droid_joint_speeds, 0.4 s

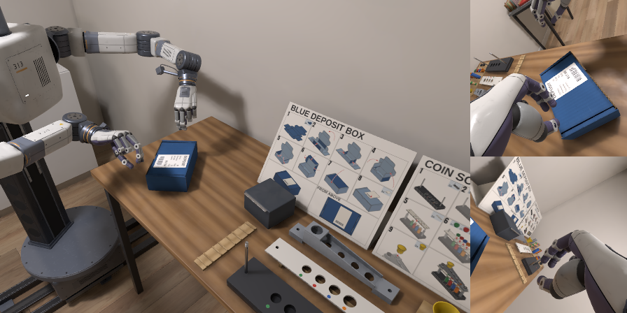R joints 73 44 -99 127 -12 -93 75, 565 -167 948, 65 -36 -68, 76 22 61, 21, tips 15 29 124, 24 64 126, 6 65 126, -10 41 66, -21 39 60. L joints 82 34 -81 76 107 -64 -44, 617 99 935, 0 0 -100, -18 98 0, 19, tips 15 -30 124, 24 -63 125, 6 -64 125, -10 -41 63, -21 -39 58. Torso joints 654. Base. Camera 1068 -885 1553, -21 79 -58, 97 25 0

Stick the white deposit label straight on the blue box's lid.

[0.00, 0.00, 0.00, 0.00, 0.00, -0.01, 0.00, 0.79, 0.000, 0.000, 0.000, 0.000, 0.000, 0.000, 0.000, 0.000, 0.000, 0.000, 0.000, 0.000, 0.000, 0.000, 0.000, 0.00, 0.01, 0.02, -0.03, 0.02, -0.03, -0.04, 0.80, 0.000, 0.000, 0.000, 0.000, 0.000, 0.000, 0.000, 0.000, 0.000, 0.000, 0.000, 0.003, -0.001, 0.000, 0.004, -0.002, 0.000, 0.000, 0.000]
